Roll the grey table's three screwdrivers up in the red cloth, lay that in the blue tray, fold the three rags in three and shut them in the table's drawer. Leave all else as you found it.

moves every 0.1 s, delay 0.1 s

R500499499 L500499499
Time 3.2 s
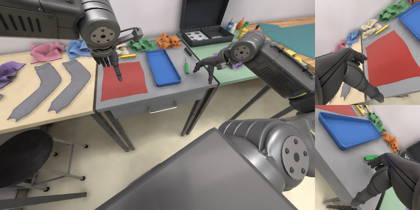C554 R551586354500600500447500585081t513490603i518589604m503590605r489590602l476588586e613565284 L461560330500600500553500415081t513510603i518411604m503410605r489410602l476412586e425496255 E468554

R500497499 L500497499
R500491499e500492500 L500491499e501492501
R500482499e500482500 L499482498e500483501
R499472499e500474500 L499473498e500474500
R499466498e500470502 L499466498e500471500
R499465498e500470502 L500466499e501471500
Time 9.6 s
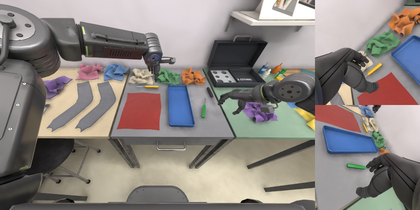C549 R575594328500600500438500579055t513510605i517580606m503575605r490576602l477577591e627549244 L496584372500600499497499400055t513490605i517420606m503425605r490424602l476422590e435520304 E500549

R476516519500478500500t500507500i500501500m500499500r500498500l500499500 L485530532t500493500i500499500m500501500r500501500l501502501
R477519517500478500500t501523497i500495502m500495500r500499500l499500500e484475542 L486530530t501477497i500505502m500505500r500501500l501501500
R479520516500478500500t500502500i500496500r500495500l500496500e482479542 L488530528t500498500i500504500r500504500l500504500
R481521516501479500500i500492499e481484540 L489530526501501500500i500508499
R483521515501480500500t499491501m500497500r500495500l500495500e481491538 L491529524t499509501m500503500r500505500l500504500
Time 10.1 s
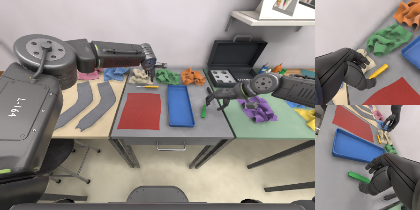C549 R566601335500600499417501556039t513519604i517572607m504569605r490571602l477572592e622538261 L490596385500600499497499400039t513481604i517428607m504431605r490429602l477428592e437532308 E500549

R485522514501482500500t500501500i500503500m500499500l500498500e481496536 L492528522t500498500i500497500m500501500l500502500
R487520512501483500500t501513498i500500501m500497499e482499532 L493526519t501487498i500500501m500503499
R490514508501488500500t500499500i500497500m500499500 L496518512t500501500i500503500m500501500l500501500
Ri500499499 L497509506t500499499i500503499m500502500
Ri500499499 Lt499508501i500504499m500500501
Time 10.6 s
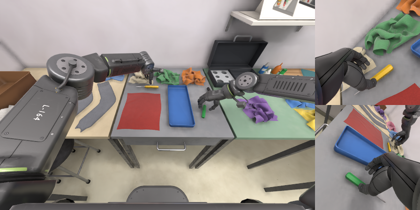C549 R561609340500600500406500535037t513518604i517569606m504566605r490567602l477569592e615535274 L488607393500600499496499400037t513482604i517431606m504434605r490433602l477431592e442543310 E500549

Rt500499500i500499500
Rt500499500i500497500 Lm500499500
Rt500499500
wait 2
R499498498 L499498497
hold
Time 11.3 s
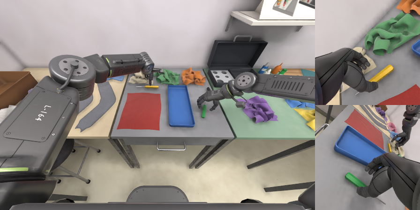C549 R560610341500600500406500534042t512512604i517567605m504567605r490567602l477569592e615535275 L488607393500600500496500400042t512488605i517434605m504433605r490433602l477431592e443544310 E500549

hold
R499499498
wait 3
R499503499i500499500r500499500l500499500 L499504499t501500500m500501500r500501500l500501500
R499507499t500501500i500498500m500499500r500498500e497500505 L499509499t501499500i500502500m500502500r500502500l500502500
R499510499t501507500i500497500 L499514499t501493499i500503500m500501500
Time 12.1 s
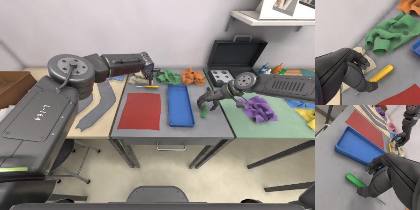C549 R560610340500600500406500534042t512512604i517567605m504567605r490567602l477569592e615535275 L488607393500600500496500400042t512488605i517434605m504433605r490433602l477431592e443544310 E500549

R499512499t500502500m500498500r500498500l500498500 L498516499t500498500i500502500m500502500r500502500
R499513499t500507499i500496500m500498500 L498517498t500493499i500503500m500502500l500501500
R499513499t500510498i500494499m500496499l500498500 L499517498t501488498i500507499m500505499r500502500l500502500
R499512499500500500500t500499500i501500500m500499500r500499500 L499516498t500498500i500501500m499500500
R499510499e496504507 L499515499t500504500m500500501
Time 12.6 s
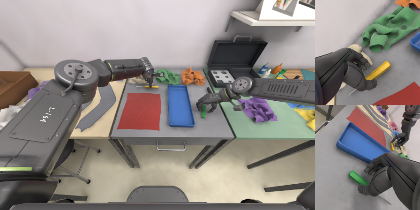C549 R560615340500600500406500534031t513519604i517562605m504564605r490565602l477566591e614537276 L488614393500600500496500400030t513480604i517438605m504437605r490435602l477434592e443547311 E500549

R499507499e496501506 Lt499508501m500499501
Ri500501500 L499505499
R499500499
hold
hold
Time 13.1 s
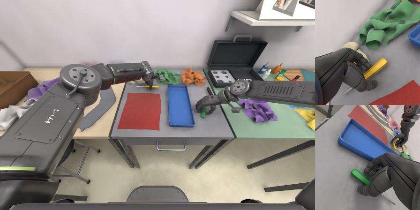C549 R560618340500600500406500534035t513515604i518563605m504564605r490564602l477566591e613537278 L488618393500600500496500400035t513484604i517437605m503437606r490436602l477435592e444550311 E500549

hold
Rt500505500i500495500m500495500r500495500l500494500 Lt500495500i500504500m500506500r500505500l500504500
hold
Rr500495500l500494500 Lt500495500i500505500m500506500r500505500l500504500
Rt500504500i500496500m500495500r500495500l500495500 Lt500496500i500505500m500506500r500505500l500505500
Rt500504500i500496500m500496500r500495500l500495500 Lt500496500m500506500r500505500l500505500
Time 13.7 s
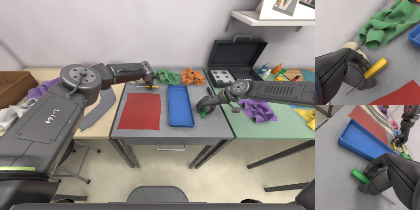C549 R560618340500600500406500534026t513520604i518558605m504559605r490559602l477560592e613537278 L488618393500600500496500400025t513479604i517442605m503443606r490441602l477439592e444550311 E500549

Rt500504500i500496500m500495500r500495500l500495500 Lt500496500i500505500m500506499r500505500l500505500
Rt500504500i500496500m500495500r500495500l500495500 Lt500496500i500505500m500506499r500505500l500505500
Rt500504500i500496500m500495500r500495500l500495500 Lt500496500m500506500r500505500l500506500
Rt500504500i500496500m500495500r500495500l500495500 Lt500501500i500505500m500501500r500505500l500506500
Rt500499500i500495500m499500500r500495500l500495500 Lt500496499i500502499m500501499r500506500l500506500
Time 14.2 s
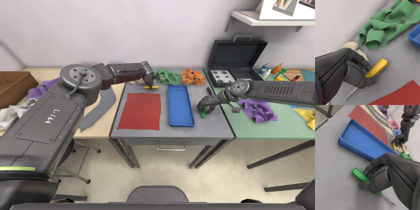C549 R560618340500600500406500534016t513524605i518553605m504552605r490552602l477552592e613537278 L488618393500600500496500400015t513476605i517448605m503450606r490449602l476447592e444550311 E500549

Rt500505498i500498499m500499499l500497500 Lt501487496i500505498m500503498
Rt501514496i499495498m500498499r500498499 Lt502479493i500507497m500505498
Rt502523492i499492497m501495498r500497499 Lt502478492i500509497m500505498r500503499
Ri499490496 Li500511496m500506497r500504498
Ri500488496m500494498 Lt500481493
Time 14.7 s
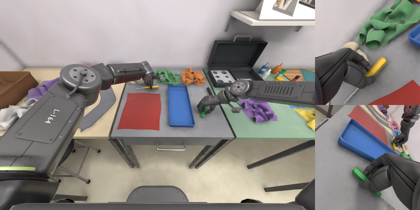C549 R560618340500600500406500534013t514527604i517553605m504551605r489549602l477548592e613537278 L488618393500600500496500400013t514474604i517448605m503450605r489452603l476452592e444550311 E500549

Rt500519493 Lm501506497
Li499512496
Rr500497499
hold
hold
R499493499 L499493498
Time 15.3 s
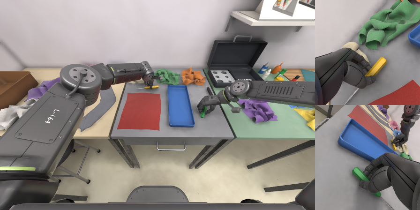C549 R560618340500600500406500534012t514527604i518552605m503551605r489549603l477548592e613537278 L488618393500600500496500400012t514474604i517448605m504450605r489453602l476452592e444550311 E500549

R499488499 L499487498t499480493
R499482499 L498482497
R499480499 L498481495
R498479499500502500500 L497482493
R498478498500504500500 L497484490500501500500
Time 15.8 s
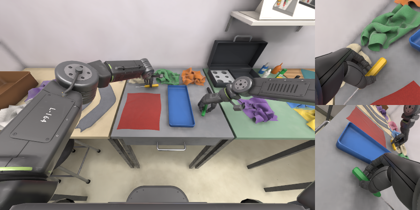C549 R560613340500600500406500534013t514526604i518552605m503551605r489549603l477548592e613535276 L487613392500600500496500400012t514474604i517448605m504450605r489453602l476452592e443547311 E500549

R496478498500508500500t499519493r501496498 L496485480500503499500t498480493m500505498
R495477498500512500500 L495486469500504500500
R493477498500514500500 L494488456500504500500
R492477498500516500500 L493490447500504500500
R491480498500516500500 L493493442499505500500
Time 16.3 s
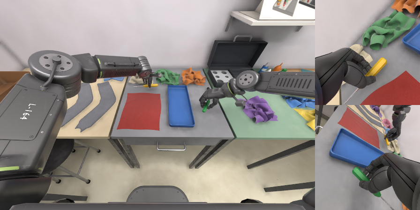C549 R559605340500600500411500545012t514526604i518552605m503551605r490548602l477548592e614529273 L486608384500600501493501400012t513474604i517448605m503450605r489453602l476452592e434539309 E500549

R490482498500517500500t498520493m501494497r500498499e486468499 L493496441499505499500
R487485498500518500500 L493500440499505500500
R486487498500519500500 L494504440499505500500e473490488
R485489498500519500500 L494508443499505500500e476494489
R485490498500518500500e463459508 L495511450499505500500e481498492
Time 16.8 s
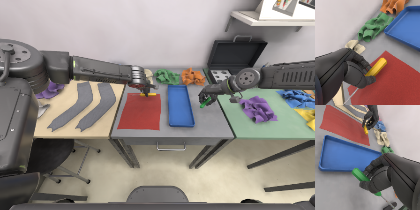C549 R555598340500600500424500565013t512526604i518551605m504551605r489549602l477548592e608516272 L484606361500600501486501401012t513474604i517448605m503450605r489453602l476452592e419532304 E500549

R486493498500516500500e461463509 L496513463499504500500t498480493r501503499
R488496498500514499500e462469509 L498513475499503500500
R491498498500511499500e472480507 L499514486499502500500
R493499498500509500500e484490504 L499514492
R494499498500507500500e494498503 L500515495
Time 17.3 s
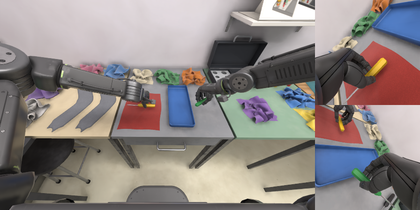C549 R550596340501600500440501580013t512526605i518551605m504551605r489549602l477548592e594502275 L483611347500600500481500402013t513474604i517449605m503450605r490453602l476452592e414533302 E500549

R495499499500506500500e498501502 L500514497
R496499499e500502502 L500510498
Rt501521492i499490496
hold
hold
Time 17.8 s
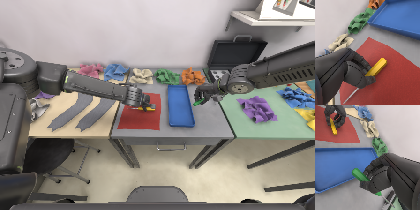C549 R548595339501600500446501584013t512526605i518551605m504551605r489549602l477548592e592500275 L483616346500600500481500402013t513474604i517449605m503450605r490453602l476452592e414536302 E500549

hold
hold
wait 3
R500501499
hold
hold
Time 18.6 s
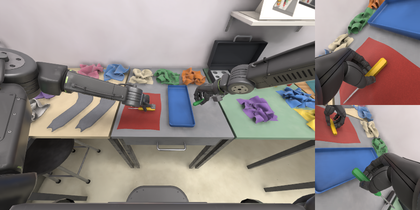C549 R548596339501600500447501584012t513526604i518551605m504551605r489549602l477548592e592501276 L483616346500600500480500402013t513474604i517449605m503450605r490453602l476452592e414536302 E500549

hold
R499499498
hold
L500500499t497480492
L500501499t498485495i500508498m500504499r500503499
L499502499t499495498i500503499m500501499r500501500
Lt501501500i500499500m500499500r500499500l500499500
Li500499500l500498500
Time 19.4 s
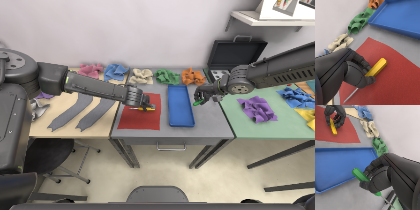C549 R548596339501600500447501584012t513526604i518551605m504551605r489549602l477548592e592501276 L483617346500600500480500402013t512475604i517448605m503450605r489452603l476452592e415536302 E500549

L500500499t500501500i500498500m500498500r500498500l500497500
Lt500502500i500497500m500497500r500497500l500497500
Lt500504500i500496500m500496500r500496500l500496500
Lt500503500m500495500r500495500l500495500
Lt500501500r500493500l500493500
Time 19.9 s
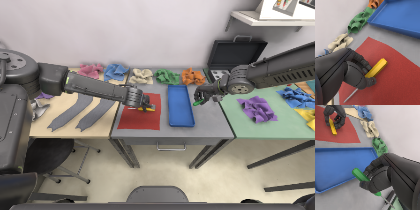C549 R548596339501600500446501584012t513526604i518551605m504551605r489549602l477548592e592501276 L483617346500600500480500402020t513478605i517445605m503446605r489449603l476449592e414537303 E500549

Li501499500l500493500
Lt500501500i501498500m500498500r500495500l501494500
Lt500505500i501494500m500494500r500493500l501493500
Li500495500
hold
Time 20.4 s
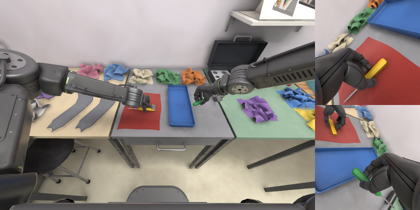C549 R548596339501600500446501584012t513526604i518551605m504551605r489549602l477548592e592501276 L483617346500600500480500402027t513481605i518441605m503441605r489441603l477439592e415537303 E500549

Lt500501500
Rr501496498
hold
hold
Rm499494498r501498499 L499492499
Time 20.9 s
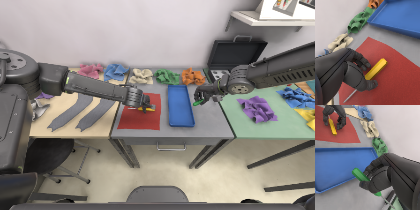C549 R548596339501600500446501584012t513526604i518551605m504551605r490549602l477548592e592501276 L483617346500600500480500402034t513484605i518438605m503437605r489437603l477436592e415537303 E500549

L499484499
L499477499
L497475499
L492473497500504500500e488481489
L483471495500509500500e480480483
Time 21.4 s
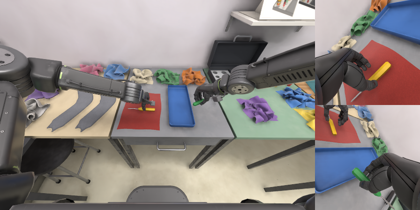C549 R548596339501600500446501584012t513526604i517552605m502551605r490549602l477548592e592501276 L482610346500600500480500402034t513484605i518438605m503437605r489437603l477436592e413533301 E500549

L467469492500513500500e462482471
L452470489500516500500l500499500e445495460
L441473487500517500500e436508451
R499499499501500500500 L437477486500518499500t500501500i500498500m500499500r500499499l500498500e437517446
L438482487500518500500
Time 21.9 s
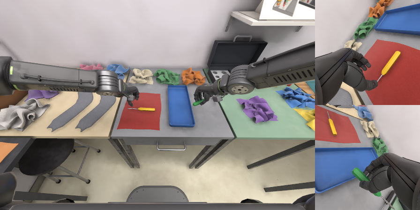C549 R548596339500600500446501584012t513526604i517552605m502551605r490549602l477548592e592501276 L467599343500600500462500407034t513484605i517438605m503437605r489436603l477435592e397529289 E500549

Rt501520493m501494497r500499500 L440485489500517500500t500502500i500498500m500498500r500498500l500498500
R500500499 L444489490500516500500e464521453
L446491490500515500500t500502500i500499500m500498500r500498500e470523456
L449494491500514500500t500502500i500499500r500499500l500499500
L454496492500512500500
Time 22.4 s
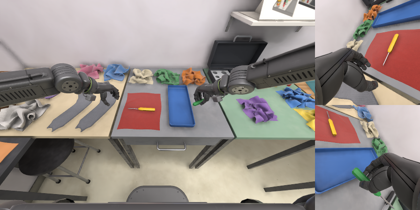C549 R548596340500600500446500584012t513526604i518552605m503551605r490549602l477548592e593501276 L443594338501600500442500418038t513486605i518435605m503435605r489434602l477433592e379537268 E500549

L468498494500509501500
hold
L494499498500502501500
hold
hold
